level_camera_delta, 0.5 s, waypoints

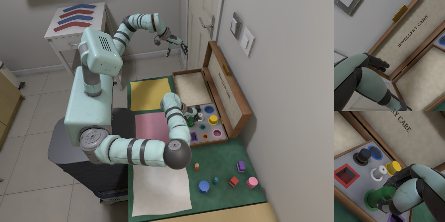R 68 811 549, 1 100 1, 99 -1 13, 24, tips 13 20 104, 18 57 106, 3 57 105. L 10 621 839, 0 100 0, -99 0 -13, 81, tips 13 10 103, 18 -89 104, 3 -90 105. Base. Camera 883, -5 80 60, 100 7 0

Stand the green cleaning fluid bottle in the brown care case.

R500506500500500499485t501512497i499491498m500496499 L500500500500500500500
